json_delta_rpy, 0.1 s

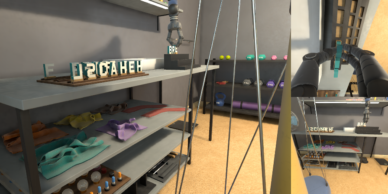R 732 -699 986, -7 -2 -100, -98 -20 8, 11, tips 0 -19 176, 15 16 178, -15 14 178. Base. Camera -118 645 906, 64 -74 -21, -76 -65 -2

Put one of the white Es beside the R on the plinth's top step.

{"arm": {"position": {"x": -0.7, "y": -0.2, "z": -3.1}, "grip": 0.00}}
